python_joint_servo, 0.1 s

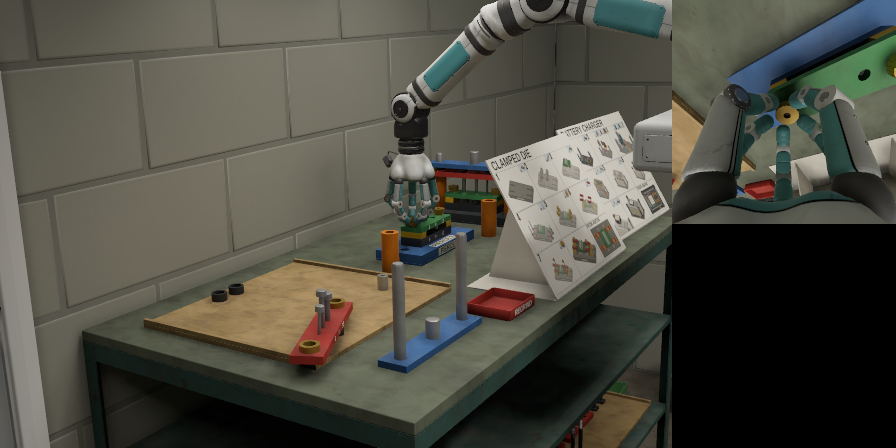R joints 5 67 62 0 51 164, 740 -53 94, 0 1 -100, -98 -19 0, 30, tips 0 -23 145, 23 -9 146, 15 19 146, -14 17 144, -20 -7 144. Torso joints 863. Base. Camera -247 1588 544, 58 -78 -23, -81 -58 -4
arm.servo_j([0.081, 1.172, 1.079, 0.008, 0.886, 2.861])
arm.gripper.move(0.030)
arm.move_thumb(0.000, -0.023, 0.145)
arm.move_index(0.023, -0.009, 0.146)
arm.move_middle(0.015, 0.019, 0.146)
arm.move_ring(-0.014, 0.017, 0.144)
arm.move_little(-0.020, -0.007, 0.144)
torso.move(0.863)
base.move(0.000, 0.000, 0.000)

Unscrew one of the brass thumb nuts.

arm.servo_j([0.082, 1.173, 1.078, 0.007, 0.887, 2.920])
arm.gripper.move(0.033)
arm.move_thumb(0.000, -0.025, 0.146)
arm.move_index(0.025, -0.009, 0.146)
arm.move_middle(0.015, 0.021, 0.146)
arm.move_ring(-0.015, 0.019, 0.146)
arm.move_little(-0.023, -0.008, 0.145)
